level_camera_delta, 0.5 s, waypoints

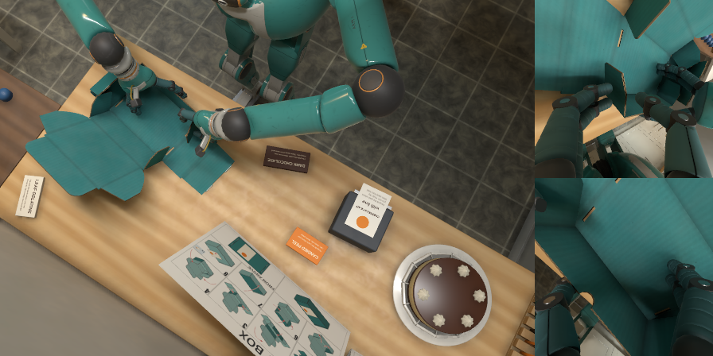R -301 1069 446, 25 96 -12, -96 22 -20, 119, tips 0 -68 146, 12 67 147, -12 68 147. L -202 1037 367, -57 77 28, -69 -63 34, 31, tips 0 25 145, 12 -24 147, -12 -24 146. Base. Camera 1105, -1 98 21, 100 1 0

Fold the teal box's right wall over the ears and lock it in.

R497508501501500497503t500502499i500500500m500510496 L503499499508505516499t500500500i500500500m500500500
